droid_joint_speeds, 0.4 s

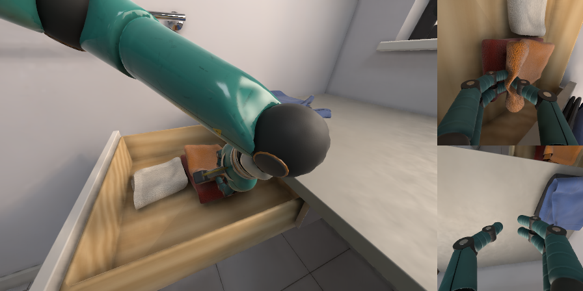R joints 103 76 -57 127 95 -96 32, 433 -194 1015, 23 -2 -97, 71 69 15, 24, tips 0 -21 145, 12 20 146, -12 20 146. L joints 94 27 -100 106 -138 101 145, 453 81 733, 53 39 -75, 61 44 66, 1, tips 0 8 145, 12 -11 145, -12 -10 146. Torso joints 425. Base. Head 14 32. Camera 189 22 981, 83 21 -52, 25 -97 0

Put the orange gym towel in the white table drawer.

[0.00, 0.00, 0.00, 0.00, 0.00, 0.00, 0.00, 0.81, 0.000, 0.000, 0.000, 0.000, 0.000, 0.000, 0.000, 0.000, 0.000, -0.01, -0.02, -0.01, -0.01, 0.00, 0.00, 0.01, 1.00, 0.000, 0.037, 0.026, 0.000, -0.029, 0.016, 0.000, -0.030, 0.015, 0.000, 0.000, 0.000, 0.000, 0.00, 0.00]
